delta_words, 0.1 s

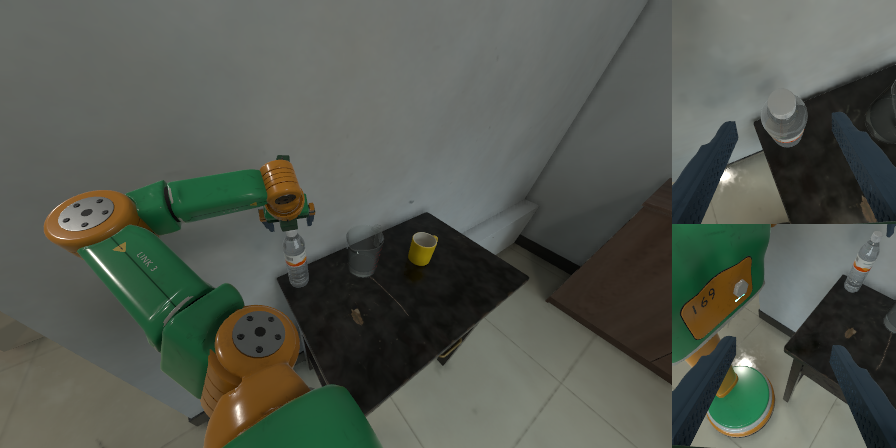R 226 191 -19, -70 62 35, 45 1 89, 80. L -112 347 426, -13 81 57, 97 -1 23, 80. Camera 1382, 0 63 78, 100 0 0

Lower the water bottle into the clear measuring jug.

R right 0 tipaway 0 L left 1 tipaway 0 close 5
